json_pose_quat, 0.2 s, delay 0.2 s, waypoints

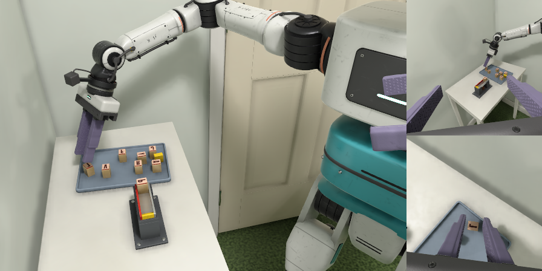R 407 -620 73, 42 -3 -91, -8 -100 0, 34. L 314 12 415, 26 -89 -37, -96 -28 0, 128. Base. Camera 719 105 614, -60 -58 -55, -70 72 0
{"right": {"position": [0.407, -0.620, 0.073], "rotation": [0.007, 0.976, -0.038, 0.216], "gripper": 0.034}, "left": {"position": [0.314, 0.012, 0.415], "rotation": [0.339, 0.662, -0.495, 0.450], "gripper": 0.128}, "base": [0.000, 0.000, 0.000]}

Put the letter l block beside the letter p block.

{"right": {"position": [0.406, -0.621, 0.039], "rotation": [0.006, 0.976, -0.031, 0.218]}, "base": [0.000, 0.000, 0.001]}
